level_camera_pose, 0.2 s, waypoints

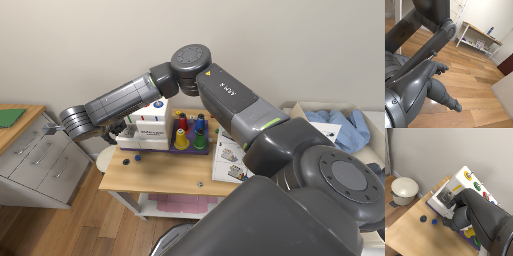R -292 474 353, 2 100 1, -14 0 99, 14, tips 15 26 124, 15 68 125, 7 43 74, -10 40 66, -21 39 59. L -217 880 -344, 12 47 -88, -99 3 -12, 96, tips 15 12 123, 21 -106 124, 4 -106 125, -13 -107 122, -28 -104 102. Base. Head -37 49. Camera 1419, 1 76 65, 100 -1 0
R427618338502600501486500599014t500500500i500500500m500500500r500500500l500500500 L446720164512547412401503488096t500500500i500500500m500500500r500500500l500500500 B500500500 E500500

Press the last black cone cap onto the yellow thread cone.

R424633337501600501489499599014i501499500l500500499
